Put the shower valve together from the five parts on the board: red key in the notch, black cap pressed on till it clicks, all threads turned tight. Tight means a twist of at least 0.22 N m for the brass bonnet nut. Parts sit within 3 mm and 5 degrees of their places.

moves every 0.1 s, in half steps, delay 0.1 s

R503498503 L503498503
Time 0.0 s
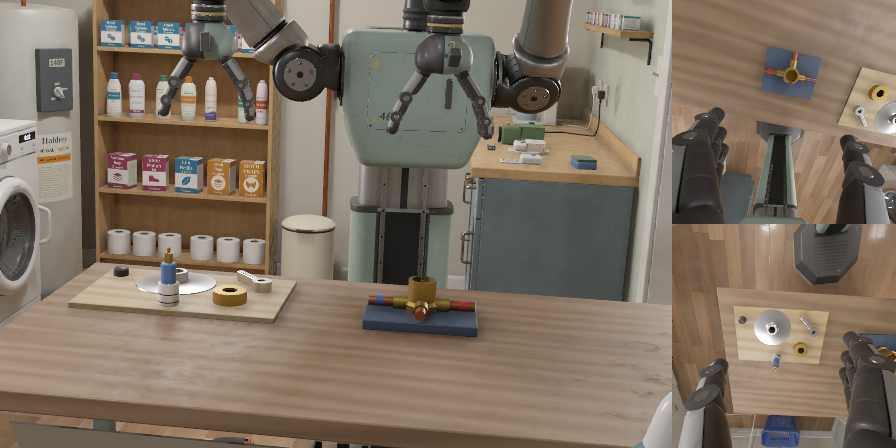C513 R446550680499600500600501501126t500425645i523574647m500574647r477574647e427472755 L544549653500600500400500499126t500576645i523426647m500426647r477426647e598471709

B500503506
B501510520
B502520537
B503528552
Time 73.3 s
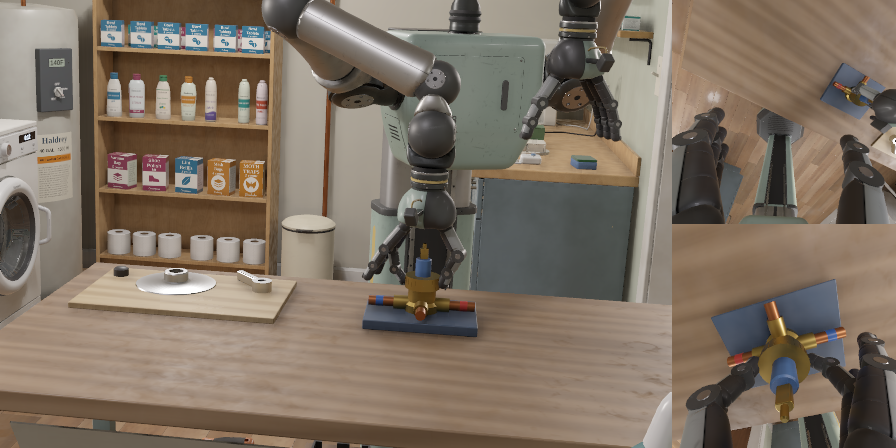C513 R539610639500600500413500550048t500466644i523586642m500532646r477582643e481506674 L597549657500600500404500473126t500576645i523426647m500426647r477426647e635471726

R504498506500608500500
R504498506500606500500i500497502r500497501
R504498506500606500500i500495502
R504498506500608500500e509494499
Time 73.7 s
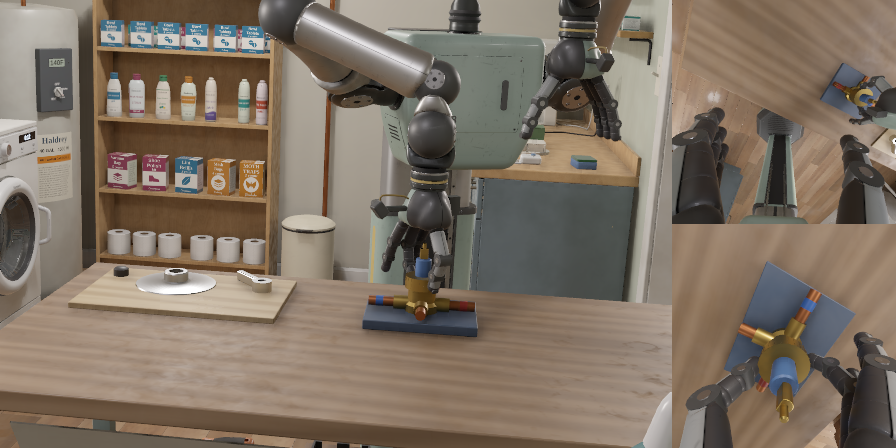C513 R539610639500600500466500594048t500466644i523583643m500532646r477579645e480508674 L597549657500600500404500473126t500576645i523426647m500426647r477426647e635471726

R505498504499608502500t500531490i500498501m500456481r500499500
R505498504497608501500i500498501
R505498504498608499500e505498498
R505498504498608499500
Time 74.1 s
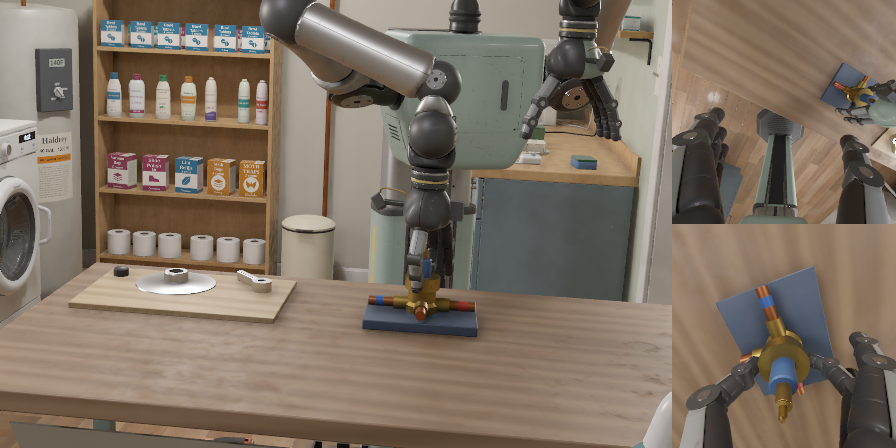C513 R539610639500600500545500589048t500466644i523579645m500532646r477577645e480508674 L598549657500600500404500473126t500576645i523426647m500426647r477426647e635471726

R506498502500608500500
R506498502500606500500e505502498
R504498501498606499500
R504498501497596501500
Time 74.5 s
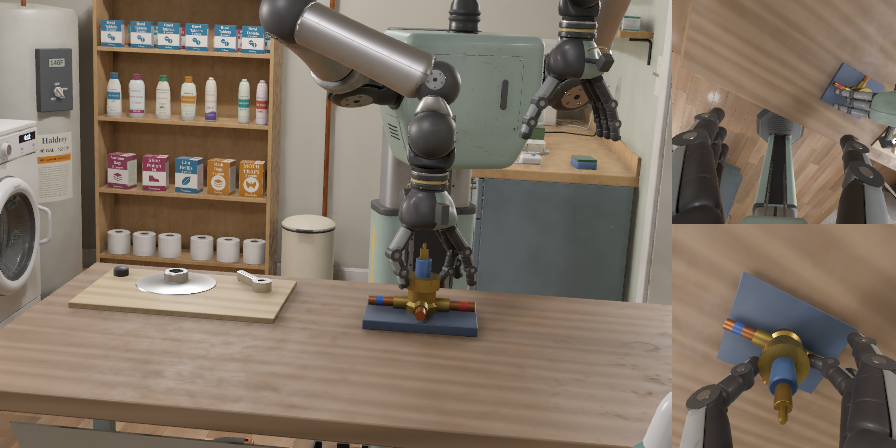C513 R539610639500600500598500520048t500466644i523578645m500532646r477577645e480508674 L597549657500600500404500473126t500576645i523426647m500426647r477426647e635471726

R504498501500576500500e509494499
R504498501500552500500
R504496501499536502500
R504496501500530500500
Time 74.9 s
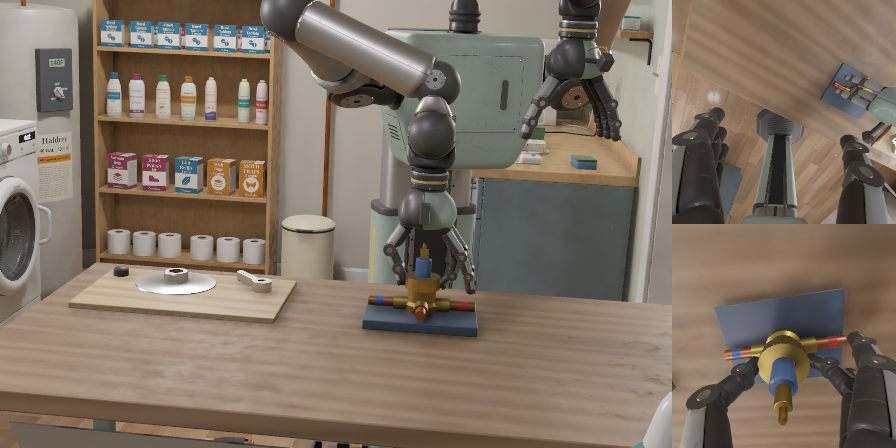C513 R539610639500600500598500479048t500466644i523578645m500532646r477577645e481507674 L598549657500600500404500473126t500576645i523426647m500426647r477426647e635471726

R504498501500528500500
R504498501498526499500
R504496501497526501500
R504498501499528502500
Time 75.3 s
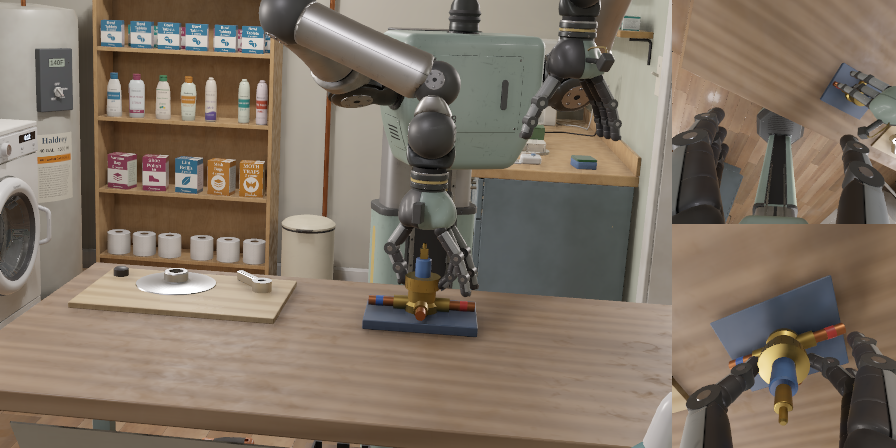C513 R539610639500600499590500456048t500466644i523578645m500532646r477577645e480508674 L597549657500600500404500473126t500576645i523426647m500426647r477426647e635471726

R504498501500528500500
R504496501500526500500e509492499
R502496501500526500500
R502498501500528500500
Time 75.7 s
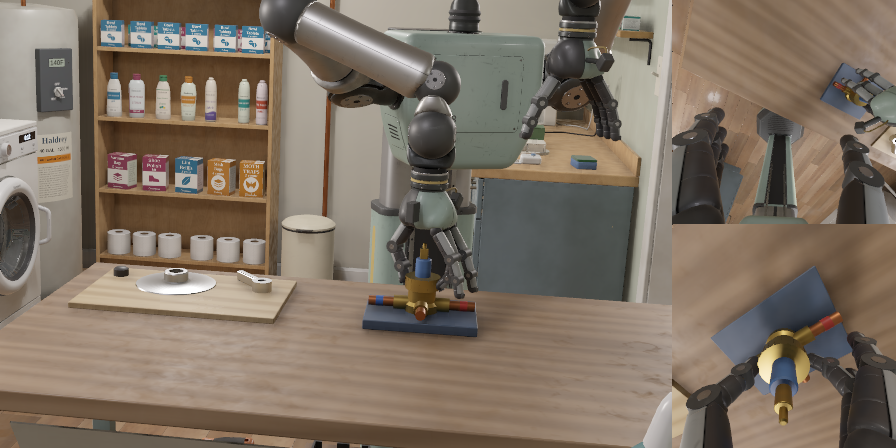C513 R539610639500600500579500439048t500466644i523578645m500532646r477577645e481507674 L597549657500600500404500473126t500576645i523426647m500426647r477426647e635471726

R502498501500528500500
R502496501499528502500
R502496501499528502500
R502498501500524500500
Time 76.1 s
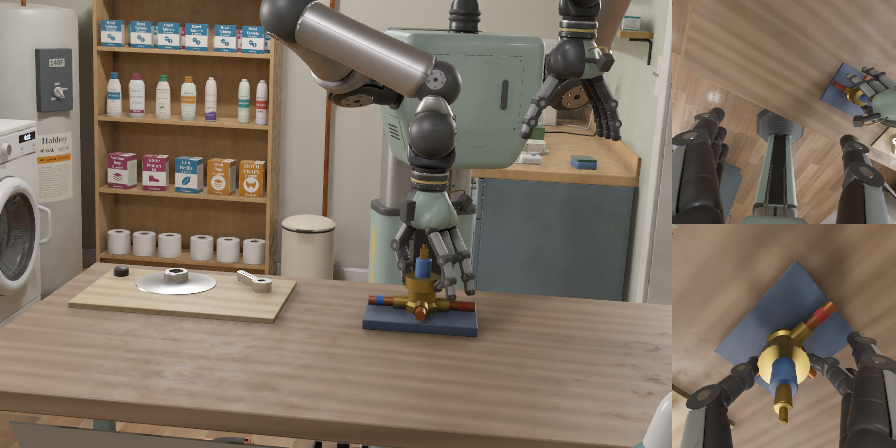C513 R539610639500600500565500424048t500466644i523578645m500532646r477577645e481508674 L598549657500600500404500473126t500576645i523426647m500426647r477426647e635471726

R502498501500518500500
R502496501500512500500
R501498503500496500500
hold
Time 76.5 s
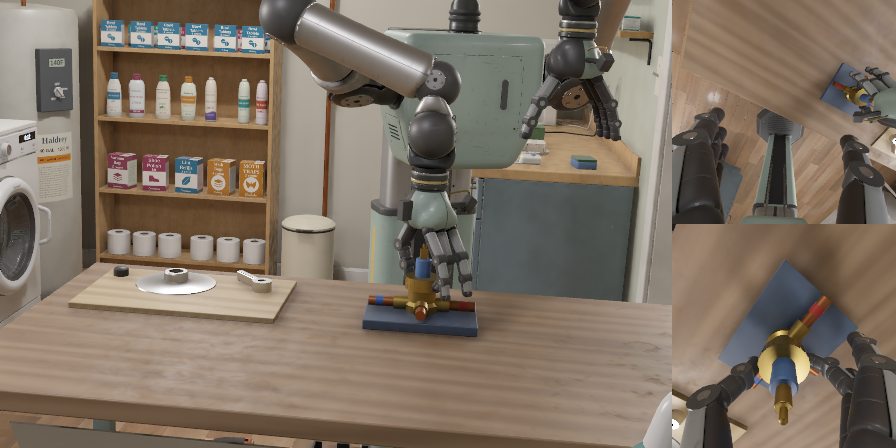C513 R539610639500600500559500420048t500466644i523578645m500532646r477577645e480508674 L597549657500600500404500473126t500576645i523426647m500426647r477426647e635471726

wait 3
Rt500519495m500472492
Rt500503499m500495499
Rt500499500m500500501
Rm500501500
Rt500499500
R501496503
R501488503t500497500i500502499m500503500r500502499
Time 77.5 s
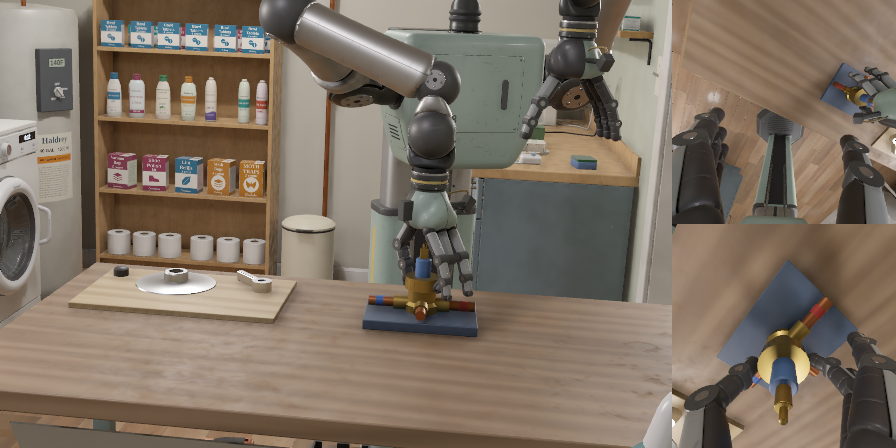C513 R539610639500600500562500421054t500463645i523578645m500535646r477577645e480508674 L598549657500600500404500473126t500576645i523426647m500426647r477426647e635471726

R501476503t500493500i500512493m500507500r500511494
R503454503t500492500i500516491m500507500r500514492
R498434506t500495500i500516490m500504500r500518490e505454519
R480420511t500499500i500514490r500512493e487446532
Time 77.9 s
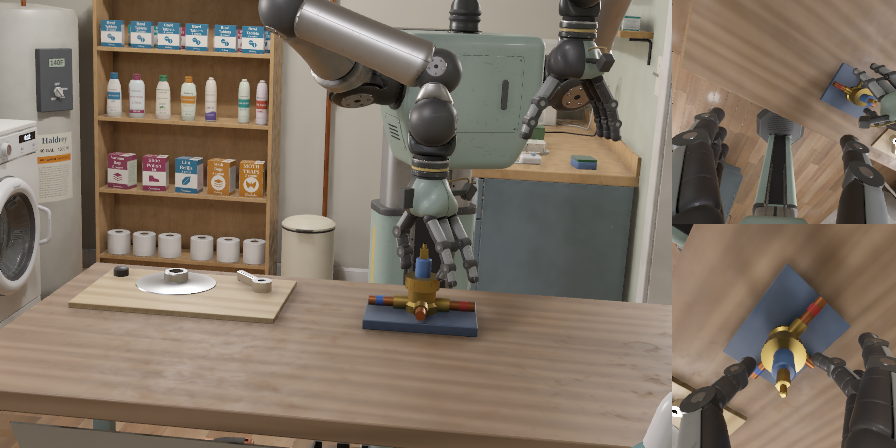C513 R539602639500600500562500421066t500457645i523592637m500541646r477591637e480502677 L598549657500600500404500473126t500576645i523426647m500426647r477426647e635471726

R454422518t500501500i500511492m500498500r500511492
R418460527t500505500m500496500e436476547
R387498534t500507500i500502499m500489499r500504497e416496554
R372518539t500501500i500501499m500499500r500502498e411506561
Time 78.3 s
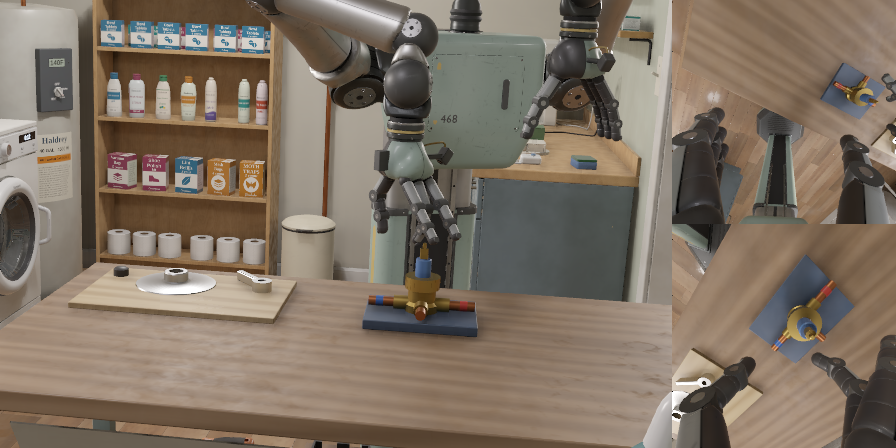C513 R522592644500600499562500421059t500460645i523602629m500537646r477601630e466496688 L598549658500600500404500473126t500576645i523426647m500426647r477426647e635471726

R370520540t500501500m500499500e410512567
R371520541i500501499m500503500e419514573
R374520540t500501500i500503497m500501500r500501499e429514575
R374520540i500503497e436514578
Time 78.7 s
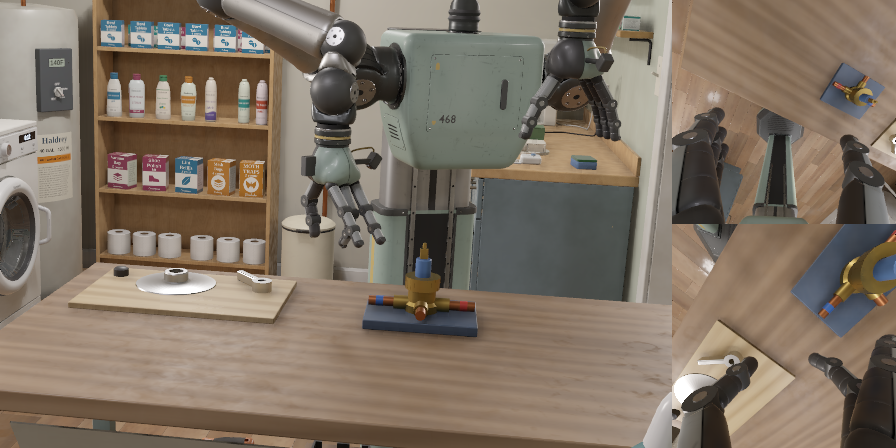C513 R494597652500600500562500421058t500460645i523601631m500536646r477602630e446500705 L597549657500600500404500473126t500576645i523426647m500426647r477426647e635471726

R376518540e436528578
R384518537e447530571
R390518533e464512567
R385516533499502502500e477496566
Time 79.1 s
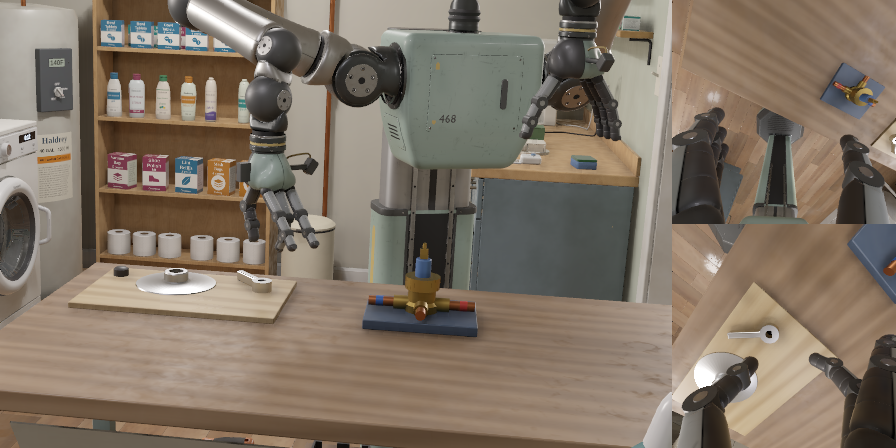C513 R471601659501600500562499421058t500461645i523600631m500536646r477602629e436505718 L597549657500600500404500473126t500576645i523426647m500426647r477426647e635471726

R379516537e486484566
R378518541e495478556
R383518539e501478541
R407522532
